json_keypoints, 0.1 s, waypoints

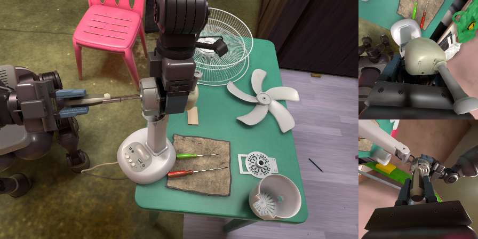R 468 341 1034, 21 98 -4, -68 18 71, 25. L 532 515 1054, 20 -12 -97, 96 -20 22, 74. Camera 788 368 1447, -42 30 -86, 43 90 10
{"right": {"points": [442.5, 224.3, 1039.0, 483.7, 337.3, 1017.8, 452.9, 345.5, 1049.6]}, "left": {"points": [508.4, 529.1, 1170.4, 577.0, 505.6, 1063.8, 486.8, 524.4, 1043.3]}}

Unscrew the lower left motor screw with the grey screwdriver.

{"right": {"points": [437.3, 227.4, 1040.0, 473.1, 342.3, 1036.0, 453.6, 346.7, 1036.9]}, "left": {"points": [508.1, 526.3, 1172.2, 571.5, 501.9, 1064.6, 490.1, 518.3, 1046.5]}}
